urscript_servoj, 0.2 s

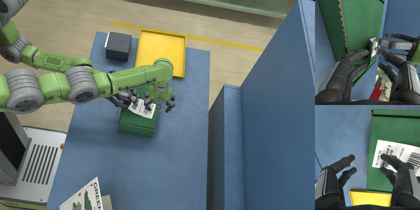R joints -31 69 -8 26 147 99 -2, 642 122 919, 9 0 -100, -100 -3 -9, 60, tips 18 -37 146, 18 39 147, -18 39 147, -18 -37 146. L joints -14 -37 38 103 157 58 -3, 519 111 925, 81 -11 -57, 58 -1 82, 26, tips 19 37 146, 18 -5 146, -18 -6 147, -18 36 146. Torso joints 747. Base. Camera 555 -567 2064, 6 52 -85, 99 11 13
servoj([-0.5346, 1.2000, -0.1338, 0.4537, 2.5656, 1.7329, -0.0278]) # right
rq_move(133) # right
set_thumb([0.018, -0.037, 0.146]) # right
set_index([0.018, 0.039, 0.147]) # right
set_middle([-0.018, 0.039, 0.147]) # right
set_ring([-0.018, -0.037, 0.146]) # right
servoj([-0.2515, -0.6540, 0.6633, 1.8046, 2.7470, 1.0041, -0.0538]) # left
rq_move(202) # left
set_thumb([0.019, 0.037, 0.146]) # left
set_index([0.018, -0.005, 0.146]) # left
set_middle([-0.018, -0.006, 0.147]) # left
set_ring([-0.018, 0.036, 0.146]) # left
set_torso([0.747])
set_base([0.000, 0.000, 0.0000])

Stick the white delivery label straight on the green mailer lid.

servoj([-0.5119, 1.0336, -0.0139, 0.6320, 2.4783, 1.9060, -0.1116]) # right
rq_move(135) # right
set_index([0.018, 0.038, 0.146]) # right
set_middle([-0.018, 0.038, 0.146]) # right
set_ring([-0.018, -0.037, 0.147]) # right
servoj([-0.2669, -0.6574, 0.6627, 1.8090, 2.7112, 1.0109, -0.0143]) # left
rq_move(203) # left
set_middle([-0.018, -0.006, 0.146]) # left
set_ring([-0.018, 0.035, 0.146]) # left
set_base([0.000, 0.000, -0.0002])
